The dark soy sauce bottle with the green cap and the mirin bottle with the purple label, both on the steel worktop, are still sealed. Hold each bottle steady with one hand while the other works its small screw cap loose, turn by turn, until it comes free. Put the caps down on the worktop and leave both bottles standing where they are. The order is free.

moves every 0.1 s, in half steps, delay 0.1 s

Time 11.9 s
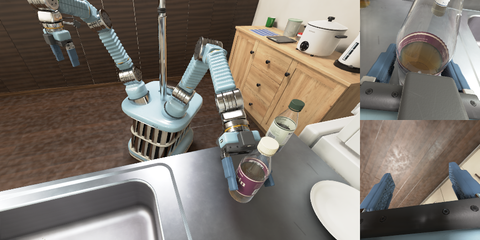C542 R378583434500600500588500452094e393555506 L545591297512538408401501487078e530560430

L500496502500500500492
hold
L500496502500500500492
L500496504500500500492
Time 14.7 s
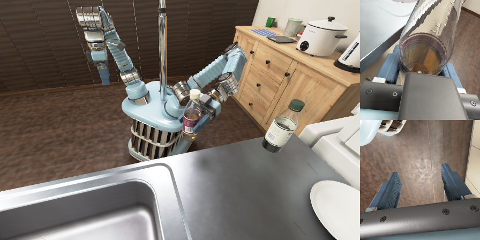C542 R426592415500600500525500403070e405555491 L507603358430538439435500576060e573577470

R607512464500562500500 L431578575500552500500
R607512464498560500500 L431572575500554500500
R607512466498556498500 L428566580500558498500
R607514466498552498500 L428560584502562498500
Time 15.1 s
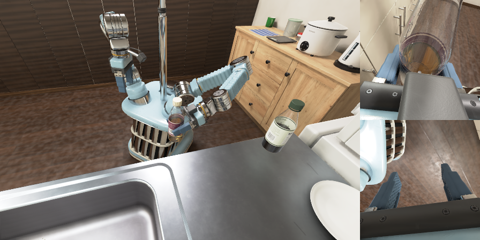C542 R449595407499600500481500402070e418557479 L492619373412537470468500595060e583591461

R603516466498550500500 L430554586500564498500
R596518467498548500500 L429550588500564500500
R575524475500538500500 L436546583500560500500
R552528484500526498500 L445540572500554500500
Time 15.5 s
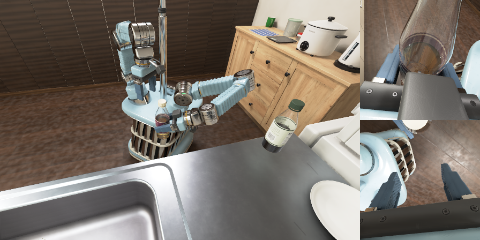C542 R470599400499600500448500415070e434564469 L477632391408537513514500599060e586600444

R529528493498514498500 L462528552500540498500
R510520499498506500500 L476516533500524498500
R502508504 L488504517
R500502502 L497498506
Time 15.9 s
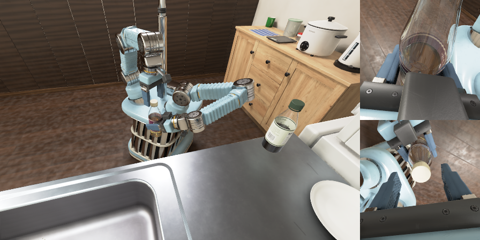C542 R476605398499600500440500420070e438567466 L470638401414537536538499592060e582604429

hold
hold
hold
hold
